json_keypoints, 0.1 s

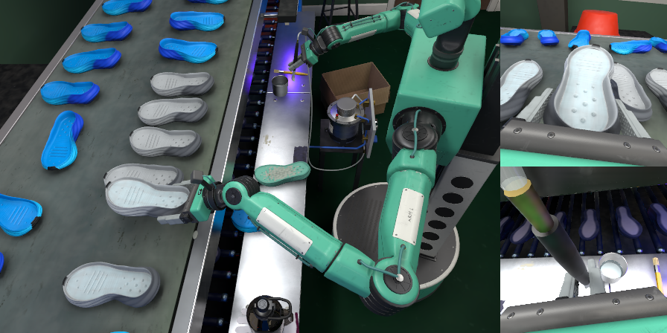R 602 -283 902, 73 30 -61, 39 -92 2, 15. L 615 623 1141, 91 23 -35, 20 -97 -10, 96. Base. Camera 151 981 1920, 32 -53 -78, -92 -38 -11
{"right": {"points": [514.2, -318.8, 975.4, 595.5, -267.2, 901.7, 609.0, -299.3, 902.4]}, "left": {"points": [505.8, 596.1, 1182.5, 627.0, 566.5, 1135.2, 603.2, 680.0, 1146.9]}, "base": [0.0, 0.0, 0.000]}

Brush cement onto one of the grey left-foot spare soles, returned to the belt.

{"right": {"points": [513.9, -319.1, 975.6, 598.1, -274.2, 902.0, 605.9, -292.9, 902.4]}, "left": {"points": [539.6, 619.4, 1146.1, 660.5, 600.1, 1098.8, 630.8, 702.4, 1101.2]}}
